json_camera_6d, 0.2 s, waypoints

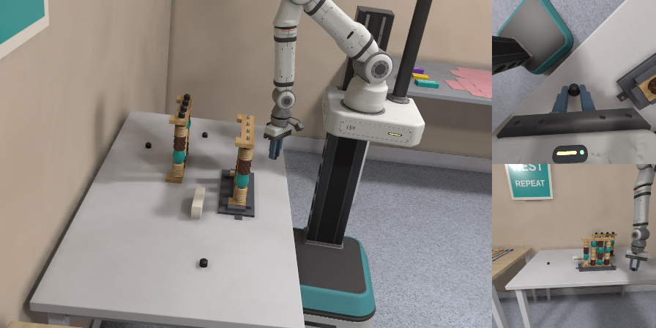R 104 -36 1981, -12 88 46, -62 30 -73, 22. Base. Camera 916, 12 -88 -46
{"arm": {"position": [0.104, -0.036, 1.981], "rotation": [0.779, 0.372, -0.505, -0.615, 0.296, -0.730], "gripper": 0.022}, "base": [0.000, 0.000, 0.000]}

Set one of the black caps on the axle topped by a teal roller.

{"arm": {"position": [0.103, -0.067, 1.943], "rotation": [0.810, 0.356, -0.466, -0.574, 0.315, -0.756], "gripper": 0.000}, "base": [0.000, 0.000, 0.000]}
